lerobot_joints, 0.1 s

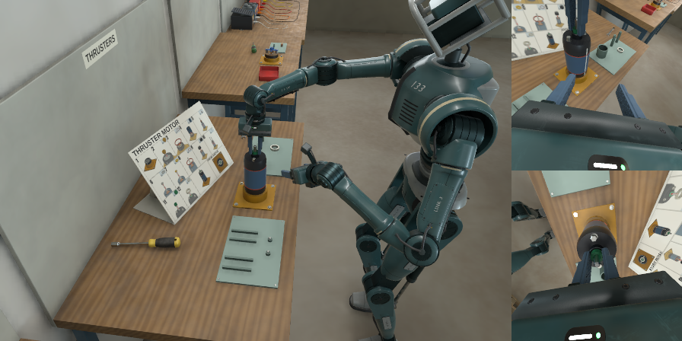R joints 83 2 -86 46 -97 88 -47, 587 -29 216, 1 0 -100, 100 0 1, 21. L joints 10 31 -20 120 -119 59 -27, 443 77 217, 44 -75 -50, -87 -50 -1, 75. Torso joints 477. Base. Camera 489 1115 990, 7 -80 -60, -100 -8 0
{"right_j1.pos": 83.1, "right_j2.pos": 2.4, "right_j3.pos": -86.2, "right_j4.pos": 46.1, "right_j5.pos": -97.3, "right_j6.pos": 87.6, "right_j7.pos": -46.6, "right_grip.pos": 19, "left_j1.pos": 10.2, "left_j2.pos": 30.6, "left_j3.pos": -20.4, "left_j4.pos": 119.7, "left_j5.pos": -118.6, "left_j6.pos": 59.4, "left_j7.pos": -27.5, "left_grip.pos": 69, "t1.pos": 476.9, "forward.pos": 0.0, "left.pos": 0.0, "turn_left.pos": 0.0}

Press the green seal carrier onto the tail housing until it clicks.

{"right_j1.pos": 82.1, "right_j2.pos": 1.9, "right_j3.pos": -86.7, "right_j4.pos": 44.9, "right_j5.pos": -97.5, "right_j6.pos": 86.5, "right_j7.pos": -47.3, "right_grip.pos": 0, "left_j1.pos": 10.7, "left_j2.pos": 30.5, "left_j3.pos": -20.4, "left_j4.pos": 119.2, "left_j5.pos": -118.3, "left_j6.pos": 59.6, "left_j7.pos": -27.5, "left_grip.pos": 69, "t1.pos": 475.5, "forward.pos": 0.2, "left.pos": 0.0, "turn_left.pos": 0.0}
